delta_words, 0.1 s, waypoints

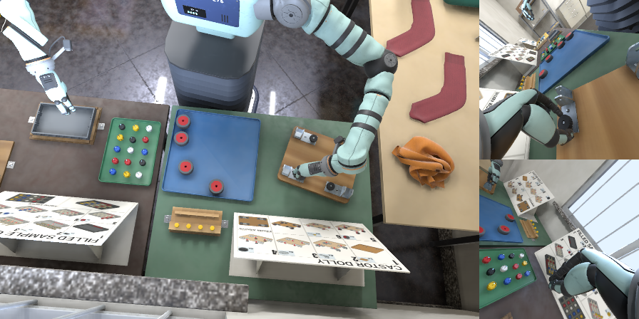R -418 846 430, 6 98 -16, 37 -17 -91, 0, tips 12 34 104, 18 42 105, 4 41 105. L 269 1026 303, 1 100 1, 99 -1 14, 15, tips 12 -20 104, 13 -59 105, 6 -36 58. Base. Camera 1065, 6 94 32, 100 -6 0

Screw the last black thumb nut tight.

R right 0 cw 1t500504499i500497499m500499500 L right 0 ccw 26 close 2t500498500i500501500m500500505 B500500501
